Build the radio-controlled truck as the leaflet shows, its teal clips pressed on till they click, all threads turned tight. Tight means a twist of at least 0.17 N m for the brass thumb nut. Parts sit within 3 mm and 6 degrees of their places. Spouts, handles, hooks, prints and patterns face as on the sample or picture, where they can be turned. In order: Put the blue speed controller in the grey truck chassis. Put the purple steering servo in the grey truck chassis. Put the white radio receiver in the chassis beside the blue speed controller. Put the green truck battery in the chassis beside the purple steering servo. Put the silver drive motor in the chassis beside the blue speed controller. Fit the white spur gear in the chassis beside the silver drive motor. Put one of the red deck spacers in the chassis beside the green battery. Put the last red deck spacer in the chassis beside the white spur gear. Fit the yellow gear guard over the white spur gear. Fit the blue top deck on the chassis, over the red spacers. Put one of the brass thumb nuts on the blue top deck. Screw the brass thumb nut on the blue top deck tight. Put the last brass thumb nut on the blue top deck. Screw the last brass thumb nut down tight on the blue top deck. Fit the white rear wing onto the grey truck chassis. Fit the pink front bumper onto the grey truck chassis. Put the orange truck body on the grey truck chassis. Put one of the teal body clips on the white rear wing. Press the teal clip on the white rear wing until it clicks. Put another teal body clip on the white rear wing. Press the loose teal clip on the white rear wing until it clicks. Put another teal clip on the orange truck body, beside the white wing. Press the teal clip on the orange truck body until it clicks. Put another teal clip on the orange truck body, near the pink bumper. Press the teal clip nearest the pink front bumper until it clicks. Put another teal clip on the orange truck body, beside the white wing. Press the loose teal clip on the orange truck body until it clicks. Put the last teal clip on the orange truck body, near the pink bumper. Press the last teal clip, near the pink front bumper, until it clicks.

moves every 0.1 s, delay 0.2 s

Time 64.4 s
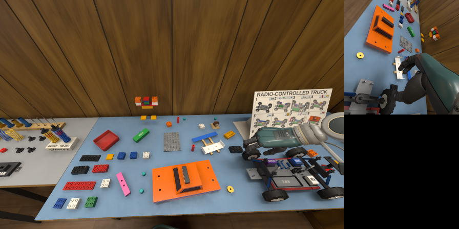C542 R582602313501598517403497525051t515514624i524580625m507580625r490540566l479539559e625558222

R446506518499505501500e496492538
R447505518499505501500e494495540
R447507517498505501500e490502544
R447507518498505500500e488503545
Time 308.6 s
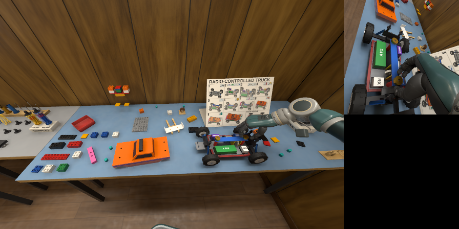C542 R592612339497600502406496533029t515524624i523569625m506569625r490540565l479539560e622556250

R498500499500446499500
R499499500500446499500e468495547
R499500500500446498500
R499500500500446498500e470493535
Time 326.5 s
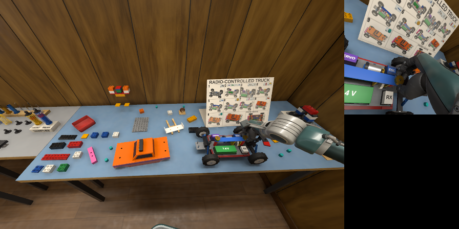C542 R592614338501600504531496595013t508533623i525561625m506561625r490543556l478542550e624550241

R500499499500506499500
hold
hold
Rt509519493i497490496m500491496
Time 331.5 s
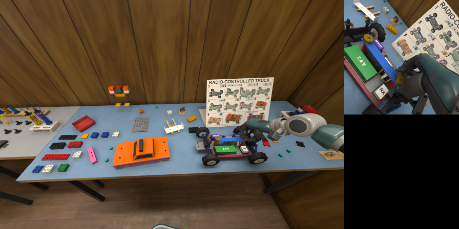C542 R592614339499600503462497593014t512532624i525559625m506563626r490540563l479539557e625551238

R500499500501531500500t513530488r500500497l500500498
R501499500500531499500
R501499500500530499500t517530488m500482492r500501497l500500498
R501499500500526499500
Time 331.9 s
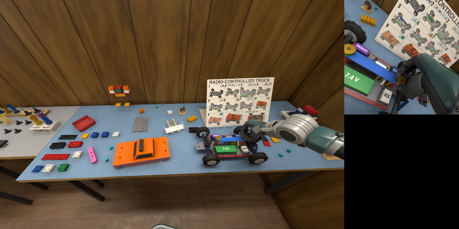C542 R591614338499600504504496600012t507533624i525557625m505564626r490540560l479540554e625550238

R502499499500521500500t519530488m499480491l500501499
R502499499500516500500t521530487i496491496m498480490r499501499
R503499499499513500500t523531487m498479489l500501499
hold
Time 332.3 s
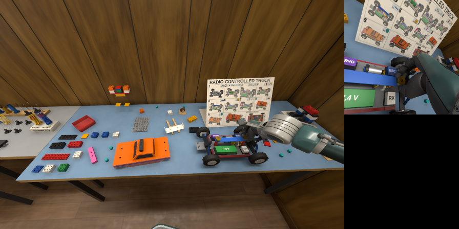C542 R591614338501600504537496593012t504534623i525555624m507565627r491541557l479540552e624549243

Rt512529488i498493497m499477489r500501499l500501499
hold
hold
Rt507515495i499497498m500488495
Rt500501500i500501500m501500500
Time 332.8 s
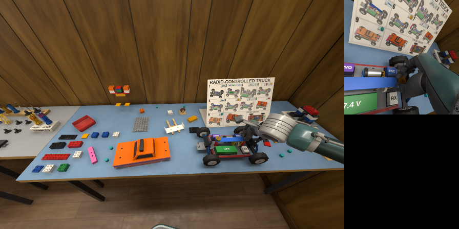C542 R591614339501600504546496589012t514534624i524554624m506567627r490542556l478542551e624549245

Rt500499500m500501500
Rt500498500i499502500m500502500
Rt501498500i499502500m499502500
Rt501498500i499502500m500503500
Rt500493499i500507500m500505499r500499502l500498503
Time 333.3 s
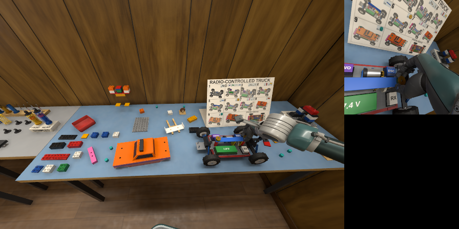C542 R592614339501600504547496588018t514530625i525559625m506568627r490542556l478542551e624549245

Rt500493499i499509500r500498506l500499503
Rt501495500i499509500m500504499r500499505l501498506
Rt501499500i499505500m499504499r500499503l501499503
Rt501501500i500501500r500500502l500500502
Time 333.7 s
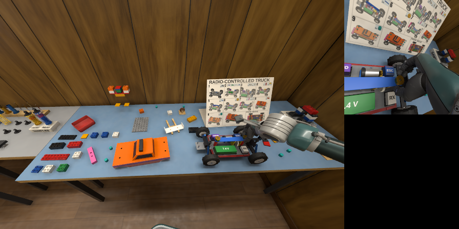C542 R592614339501600504547496588030t514524624i524567625m507570626r490541560l478541553e623549245

Ri500499500r500500502l500500502
R500499499t500501500r500500502
Rr500500502
R500494499r500500502l500500502e500496499
R501487499m500503501r500500502e500494498
R496479501500502500500e498492503
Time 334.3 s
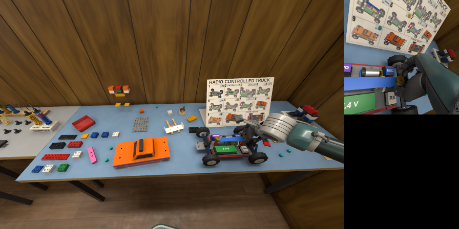C542 R592614339501600504547496588031t515524624i524569625m506571624r490541564l478540558e623549245

R487474505500504500500m500498500
R474479511500507499500m500495500r500500501
R460491518500511499500
R451503523500514499500e473490560
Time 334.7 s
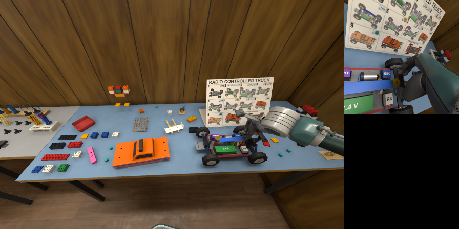C542 R590606340501600504550496587032t515525624i524569625m506574625r490541565l478540559e622546247

R447508525500516499500e466494564
R447509524501516499500e460496561
R447510524501516499500
R448510525501515499500
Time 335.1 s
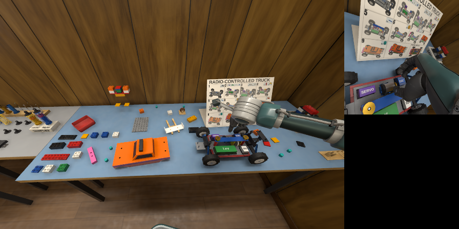C542 R572605348503600504565495576030t515525624i524569625m506569625r490541566l478540559e612542269

R448510525501515499500
R448510525501516499500e442509544
R448510526501516499500
R448511526501515499500
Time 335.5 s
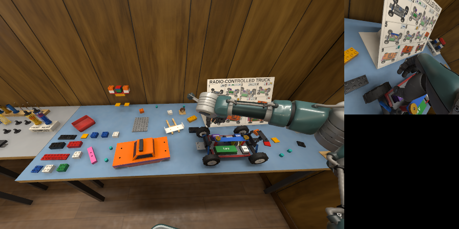C542 R550610359505600504580494559030t515525624i524569625m506569625r490541566l478540559e592544292

R448513526501515499500
R453517524501514499500
R461523520501511500500
R473525514501508500500e457532505
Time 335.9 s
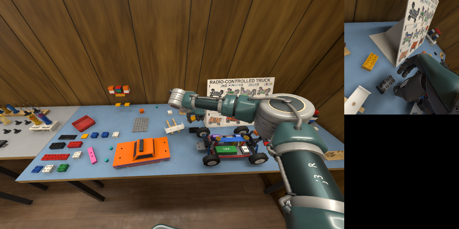C542 R529615370507600503592492540030t515525624i524569625m506569625r490541566l478540559e565550306

R486523508e473531502
R496516503501502500500e489522499
R500507501
hold
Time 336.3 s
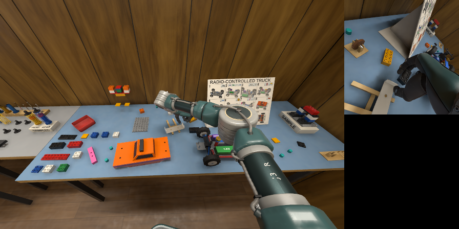C542 R517625376508600502596492528030t515525624i524569625m506569625r490541566l478540559e547562309

hold
hold
R500505499500497500500t500504500i500496500m500496500e502508499
R501511499500495500500e506514497
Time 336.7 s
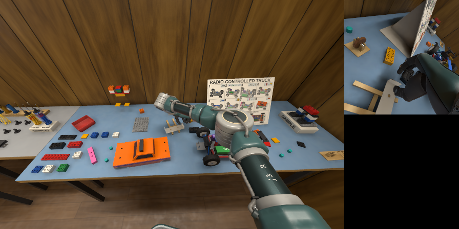C542 R517627376508600503596492527030t515525624i524569625m506569625r490541566l478540559e546565309

R501515499500495499500t499500500i500501500m500499500e503516497
R501513500t500507499i500498500m500497499r500500499l501500499e499509498
R500508499t500501500i500499500m500499500r500499500l501499500e498505499
Rt501507499i500497500m500496499r500500499
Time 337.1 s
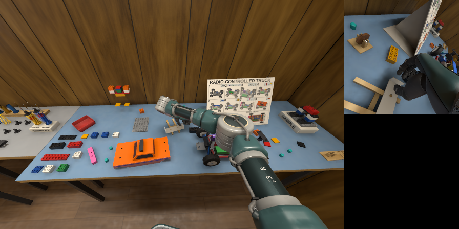C542 R518631376508600503594491533025t515527624i524567625m506566625r490541566l478540559e547569308

Rt500498500i500499500m500501500r500500501
hold
Rt500496501m500502501
hold
Rt500504500i500496500m500496500
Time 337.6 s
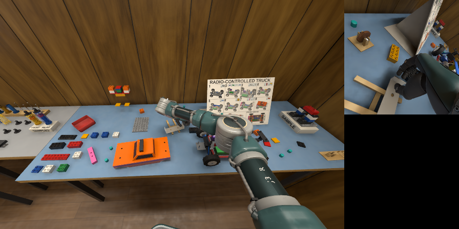C542 R518633376509600503594491533020t515530624i524565625m506565625r490540566l479539559e547570308

Rt500505500m500495500
Rt500505500i500496500m500495500
Rt500504500i500496500m500495500
Rt500504500i500496500m500495500
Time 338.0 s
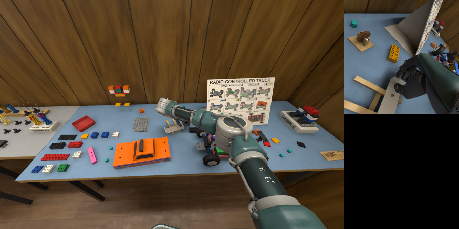C542 R518633376509600503594491533014t515532624i524561625m506562625r490540567l479539559e547570308

Rt500504500i500496500m500495500
Rt500504500i500496500m500495500
Rt500504500i500496500m500495500
Rt500504500i500495500m500495500
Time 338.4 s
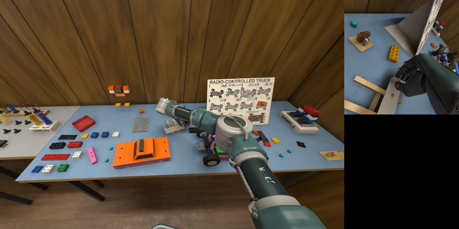C542 R518633376509600503594491533005t515537624i524557625m506556625r490540567l479539559e547570308

Rt500501500i500495500m500499500
Rt500504498i499499499m500499498r500500499
Rt500509496i499498498m500497497r500500497l500501498
Rt501511496m500495497l501500497
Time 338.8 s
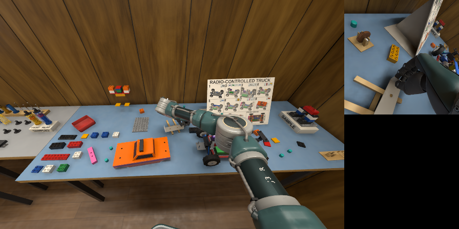C542 R518633376509600503594491533000t515538625i524553626m506553626r490540567l479539559e547570308

Ri499497499r500500497l501500497
Rt501508498r500500497l501500497
Rr500500497
R499495499r500500497l500500498
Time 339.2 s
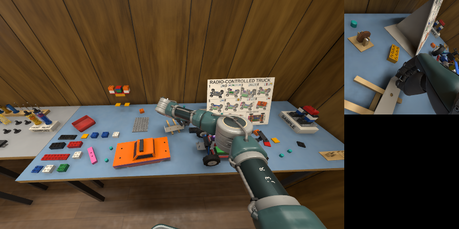C542 R518633376509600503594491533000t515540624i523554625m507552625r490540563l480539556e547570308

R499488499r500500497l500500498
R500482499
R500482499r500501497l500501498
R499486499
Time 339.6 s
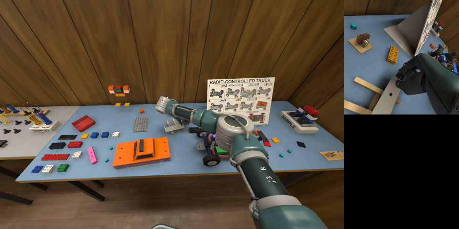C542 R518630377509600504594491533000t516540624i523554625m507552625r491540560l479539554e547569308

hold
R499498499m499496499r499501499l500501499
hold
hold
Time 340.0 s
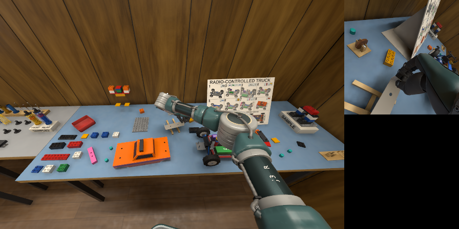C542 R518625377508600503594491533000t516540624i523554625m507552625r491541557l479540552e548566308

Rt500509497r500501499l500501499
R500498499
R500491499
R502482499501499500500
R508471497500496501500
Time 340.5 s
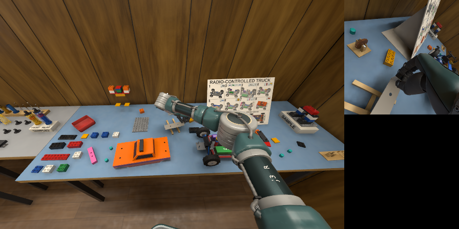C542 R518625376509600503594491533000t515540624i523554625m506552625r490542556l478542551e548566308

R516465495500493501500e528477498
R528464493500488501500
R537467491500485501500
R542473489499483501500
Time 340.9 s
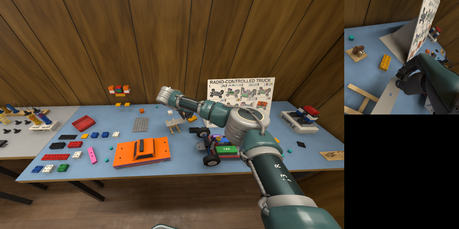C542 R521615376507600504592492538000t515540624i523554625m506552625r490542556l478542551e555560308

R542479488499482501500
R542485488499482501500e553490473
R542487489499482501500e549489470
R542489488498482501500
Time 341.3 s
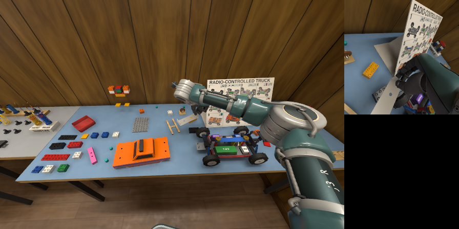C542 R537604372505600505581493558000t515540624i523554625m506552625r490542556l478542551e578553301

R542491488498482501500
R542492488499483501500
R542494488499483500500
R542494488499482500500e532500461
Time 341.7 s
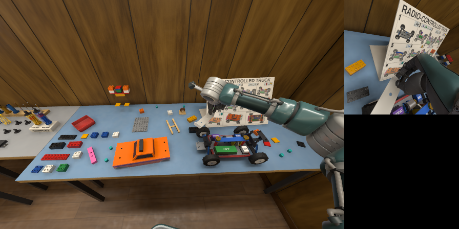C542 R555599368502600504563496577000t515540624i523554625m506552625r490542556l478542551e598550287

R542495489499482500500e529500460
R542494489499482501500e525501461
R543495489499482501500e521502463
R543494489499482500500
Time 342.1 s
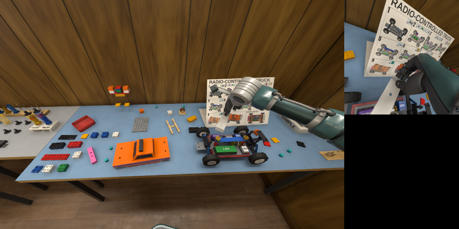C542 R573597363501600503541497591000t515540624i523554625m506552625r490542556l478542551e612550271

R543495488499482500500
R543497489499482500500
R542500489499482499500
R538508490499484499500
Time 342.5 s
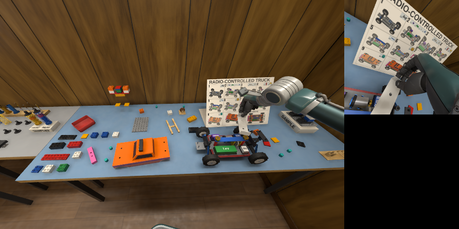C542 R592594359500600501517499599000t515540624i523554625m506552625r490542556l478542551e619551257

R532515491499487499500
R520519493499492500500
R508516496500496500500
R500509498
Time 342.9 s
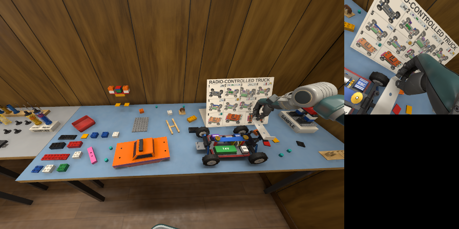C542 R608598355500600500494500600000t515540624i523554625m506552625r490542556l478542551e622554249

R499503499500500499500
hold
hold
R498501499500497501500
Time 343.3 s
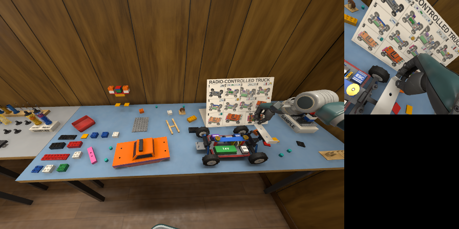C542 R610602354500600500491500600000t515540624i523554625m506552625r490542556l478542551e622555248

R498503498500494502500
hold
hold
hold
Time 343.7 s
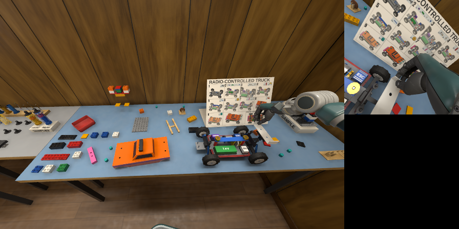C542 R610603354499600499487500599000t515540624i523554625m506552625r490542556l478542551e622556248

R499500499
R499500499500499500500
R499501499
hold
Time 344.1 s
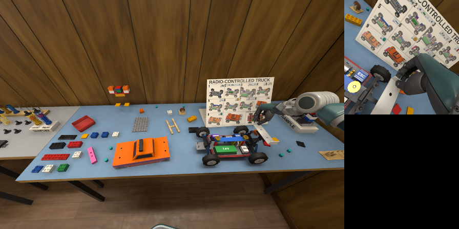C542 R610603354498600499486500599000t515540624i523554625m506552625r490542556l478542551e622556248

R498502499
R498503499
R499503499
hold
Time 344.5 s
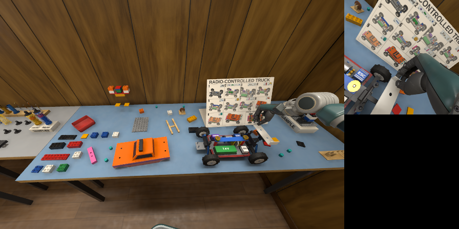C542 R610604354498600499485500599000t515540624i523554625m506552625r490542556l478542551e622556248

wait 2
Rt500504499i500498499m500498499
Rt500499500i500499500m500499500
Ri500501500m500501500
Rt500498500i500502500m500502500
Rt500498500i500503500m500503500
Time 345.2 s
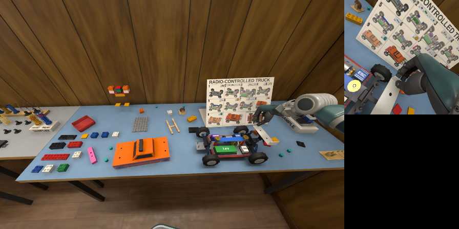C542 R611605354498600499485500599000t515538624i523555626m506553626r490542556l478542551e622557248

Rt500497500i500503500m500503500
Rt500496500i500504500m500506500r500500503l500499503
Rr500499504
Rm500504500r500498508l501498506
Rt500499500l500499503
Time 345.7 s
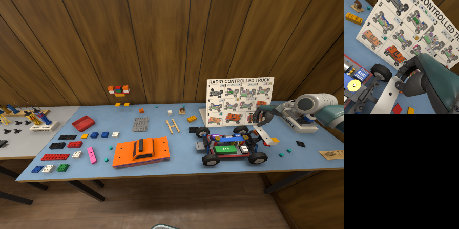C542 R611605354498600499485500599007t515536624i523558625m506557626r490542557l478542551e622557248

hold
R498498499r500500502l500500502
R498494499r500500502
R499488499e500494500
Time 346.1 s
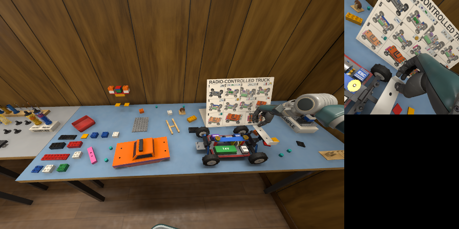C542 R611605354498600499485500599012t515534624i523560625m506560626r490540564l478540556e622557248

R499486494501501500500l500500502
R500490483502504500500
R501497473503506500500
R502501468504507500500l501499501
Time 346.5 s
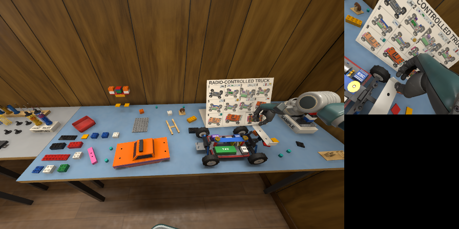C542 R610603353498600500485500599012t515534624i523560625m506561626r490540566l478540558e622556247

R501505471503506500500
R500508479502505500500
R499510488501503500500
R499512495
